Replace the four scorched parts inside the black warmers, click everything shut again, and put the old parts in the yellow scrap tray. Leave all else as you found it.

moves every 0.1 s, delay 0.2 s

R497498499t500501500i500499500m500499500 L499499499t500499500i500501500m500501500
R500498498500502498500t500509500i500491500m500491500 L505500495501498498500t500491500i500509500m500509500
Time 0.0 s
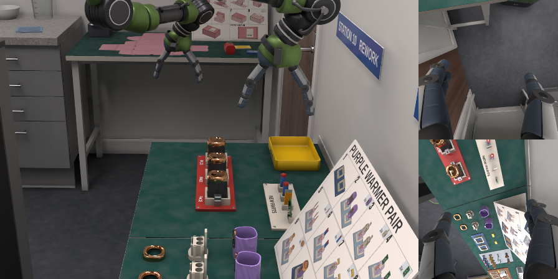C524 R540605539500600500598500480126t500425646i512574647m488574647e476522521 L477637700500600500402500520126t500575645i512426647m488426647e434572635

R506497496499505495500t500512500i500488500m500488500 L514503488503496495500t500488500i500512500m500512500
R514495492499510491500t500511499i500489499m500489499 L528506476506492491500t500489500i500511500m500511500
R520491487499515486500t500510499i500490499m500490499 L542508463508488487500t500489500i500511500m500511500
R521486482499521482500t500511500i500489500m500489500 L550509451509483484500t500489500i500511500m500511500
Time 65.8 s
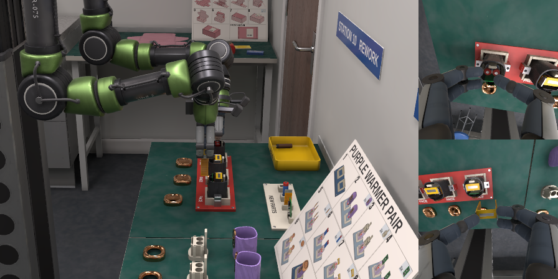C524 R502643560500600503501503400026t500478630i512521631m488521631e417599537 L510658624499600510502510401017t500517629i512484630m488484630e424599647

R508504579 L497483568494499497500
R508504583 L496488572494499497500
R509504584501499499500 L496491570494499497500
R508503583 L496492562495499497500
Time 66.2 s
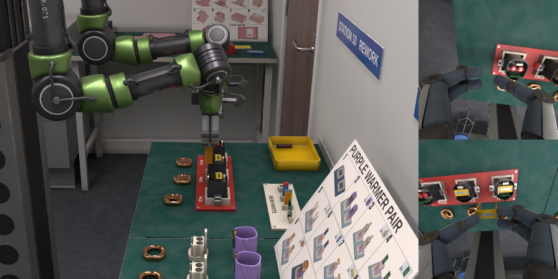C524 R505644580500600502502503400026t500478630i512521631m488521631e422599537 L509652640501600504503504400017t500517629i512484630m488484630e422599648

R508503579501498500500 L496493552497499498500
R507502571 L497495540498499499500
R506502560 L498496529
R504504544 L498497517
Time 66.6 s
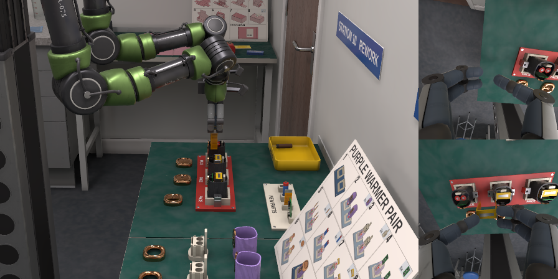C524 R508645606499600502504502400026t500478630i512521631m488521631e432599543 L509650660504600498505498400017t500517629i512484630m488484630e424599648

R502506528501500499500 L499498508
R500505514
L499499500
hold
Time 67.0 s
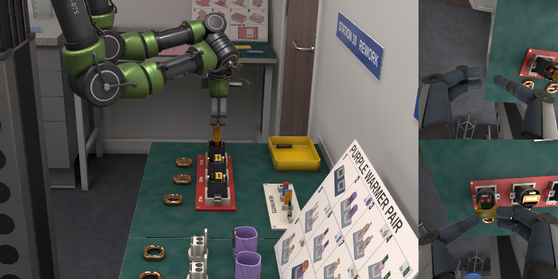C524 R509647620499600503504503400026t500478630i512521631m488521631e440597550 L508649666504600498505497400017t500517629i512484630m488484630e426599650

hold
hold
hold
hold
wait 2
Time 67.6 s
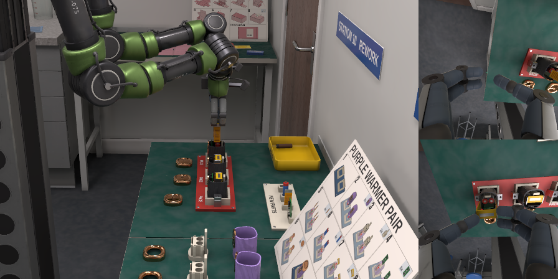C524 R509647621500600503504503400026t500478630i512521631m488521631e440596551 L508649666504600498505498400017t500517629i512484630m488484630e426599650

hold
hold
L499499499
L499499498
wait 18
R499504499
R500509498
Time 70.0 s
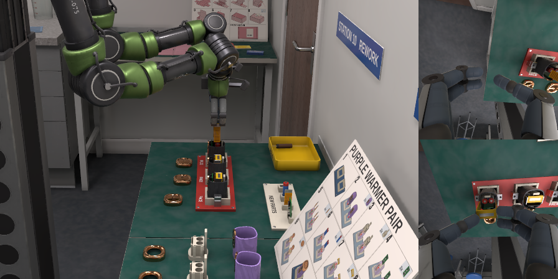C524 R509647621500600503504503400026t500478630i512521631m488521631e440596551 L508649665504600498505498400017t500517629i512484630m488484630e426599650

R499514498
R499517499
R499516499
R499514499501499500500
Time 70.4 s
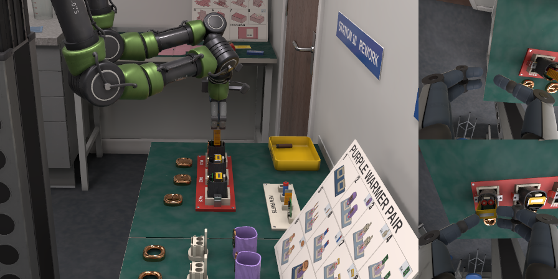C524 R509651621500600503504503400026t500478630i512521631m488521631e440597551 L508649665504600498505498400017t500517629i512484630m488484630e426599650

R499510499
R499507499
R499504500500500500500
R499503499
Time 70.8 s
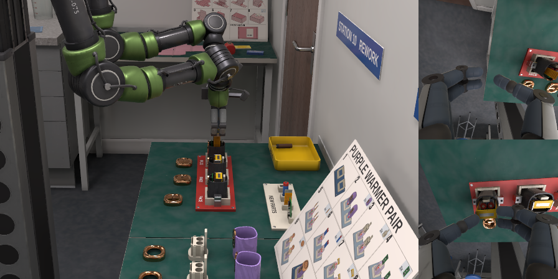C524 R509655621500600504505504400026t500478630i512521631m488521631e440597551 L508649665504600498505498400017t500517629i512484630m488484630e426599650

hold
hold
hold
hold
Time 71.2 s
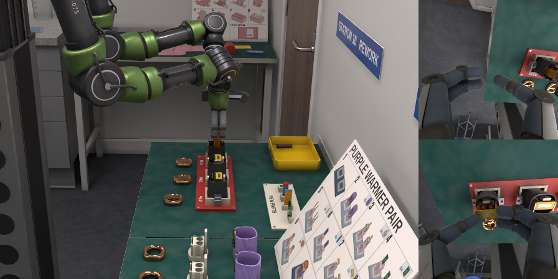C524 R509656621500600504505504400026t500478630i512521631m488521631e440596551 L508649665504600498505498400017t500517629i512484630m488484630e426599650

hold
R499505500
R499510499
R499514499
R499515499
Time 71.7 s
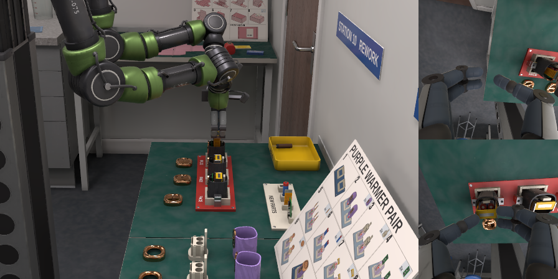C524 R509656621500600504505504400026t500478630i512521631m488521631e440596551 L508649665504600498505498400017t500517629i512484630m488484630e426599650

R499511499
hold
hold
hold
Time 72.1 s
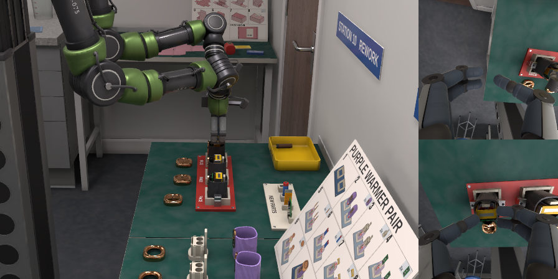C524 R509661621499600504505504400026t500478630i512521631m488521631e441596551 L508649665504600498505498400017t500517629i512484630m488484630e426599650

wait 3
Rt500516491i500487493m500487493
Rt500504498i500497499m500497499
Rt500499500i500501500m500501500
Rt500497500i500503500m500503500
Rt500497500i500504500m500504500
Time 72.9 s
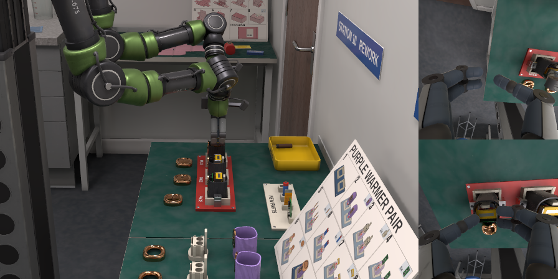C524 R509662621500600504505504400026t500477630i512521631m488521631e441596551 L508649665504600498505498400017t500517629i512484630m488484630e426599650

hold
hold
hold
hold
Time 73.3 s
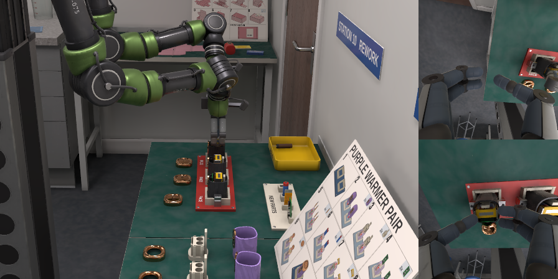C524 R509662621499600504505504400033t500474630i512524631m488524631e441596551 L508649665504600498505498400017t500517629i512484630m488484630e426599650

hold
R500498498
R501494493
R502492488
R502497484
R502503484
R501509489
